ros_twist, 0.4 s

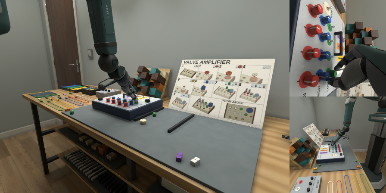R 588 -191 81, 18 -52 -84, 96 29 3, 11, tips 15 28 125, 15 66 126, 7 44 66. Base. Camera -104 -406 266, 94 23 -23, 24 -97 -1

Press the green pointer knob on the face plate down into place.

twist: {linear: {x: 0.003, y: -0.014, z: 0.004}, angular: {x: 0.68, y: 0.45, z: -0.63}}
gripper: {position: 0.012}
thumb: {thumb_x: 0.000, thumb_y: 0.000, thumb_z: 0.000}
index: {index_x: 0.000, index_y: 0.000, index_z: 0.000}
middle: {middle_x: 0.000, middle_y: 0.002, middle_z: 0.007}
cmd_vel: {linear: {x: 0.000, y: 0.000}, angular: {z: 0.000}}
